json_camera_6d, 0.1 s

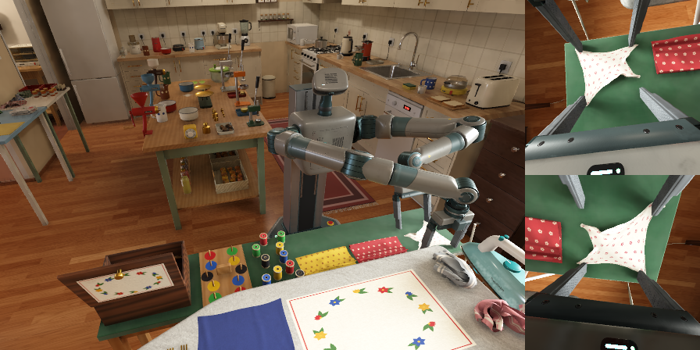R 662 268 1069, 3 84 54, 98 -14 16, 120. L 623 195 1180, 14 98 17, -96 17 -21, 127. Base. Camera 1633, -3 -84 -54
{"right": {"position": [0.662, 0.268, 1.069], "rotation": [-0.213, -0.525, 0.824, 0.977, -0.138, 0.165], "gripper": 0.120}, "left": {"position": [0.623, 0.195, 1.180], "rotation": [0.232, 0.134, -0.963, -0.963, 0.173, -0.208], "gripper": 0.127}, "base": [0.000, 0.000, 0.000]}

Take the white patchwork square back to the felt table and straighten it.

{"right": {"position": [0.662, 0.276, 1.071], "rotation": [-0.222, -0.516, 0.827, 0.975, -0.146, 0.170], "gripper": 0.121}, "left": {"position": [0.624, 0.185, 1.172], "rotation": [0.255, 0.151, -0.955, -0.959, 0.168, -0.230], "gripper": 0.127}, "base": [0.000, 0.000, 0.000]}
